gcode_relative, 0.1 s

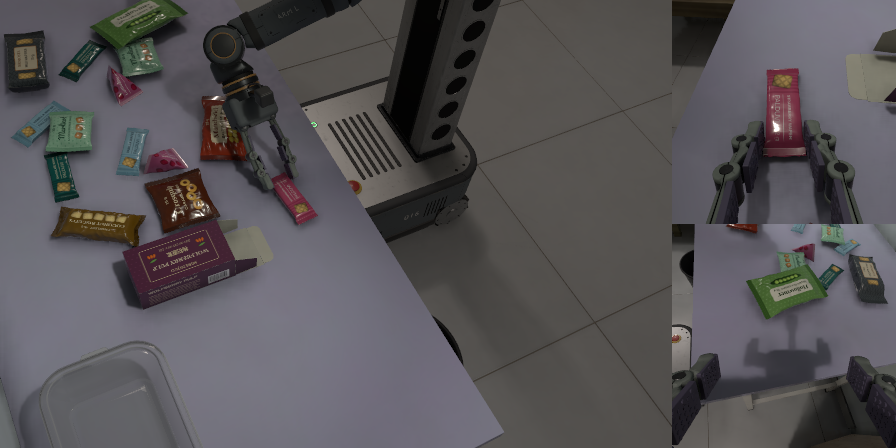R 499 -312 158, 27 74 -61, 96 -24 13, 106. L 492 357 26, -9 78 -62, 99 12 0, 36. Camera 854 1053 1049, -33 -46 -83, -88 46 10

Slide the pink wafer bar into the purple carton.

T2 G91 G1 X0.2 Y-0.1 Z6.2 A0.6 B-2.9 C-1.0 S33.8
